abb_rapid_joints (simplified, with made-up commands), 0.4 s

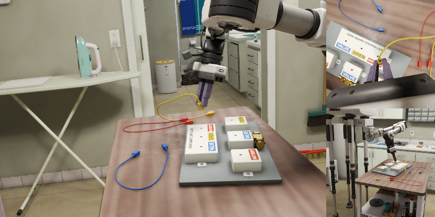R joints -26 108 93 131 93 89 48, 586 -194 124, 30 16 -94, 46 -89 0, 12. Torso joints 559. Base. Camera 762 861 420, -5 -96 -27, -99 8 -9
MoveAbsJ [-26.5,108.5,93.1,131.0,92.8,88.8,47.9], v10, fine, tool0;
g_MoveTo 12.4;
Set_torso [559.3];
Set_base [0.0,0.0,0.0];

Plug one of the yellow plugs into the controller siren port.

MoveAbsJ [-30.0,111.6,99.5,138.9,104.7,95.7,38.1], v200, fine, tool0;
g_MoveTo 0.3;
